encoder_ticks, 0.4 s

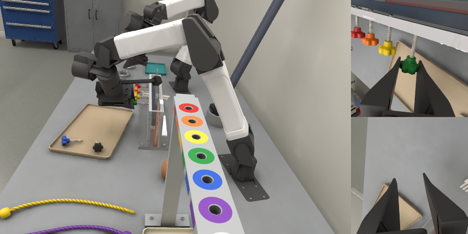R joints 18 -22 128 50 100 -94, 340 -285 127, 44 -3 -90, -85 -34 -40, 42. L joints 30 31 80 64 52 17, 334 11 96, -25 -57 -78, 16 77 -62, 28. Camera 471 832 510, -29 -83 -48, -96 28 11
2250,1794,3508,2613,3180,979,42,2385,2401,2961,2774,2637,2240,28

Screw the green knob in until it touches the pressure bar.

2250,1794,3508,2613,3180,979,42,2385,2403,2944,2799,2641,2257,40
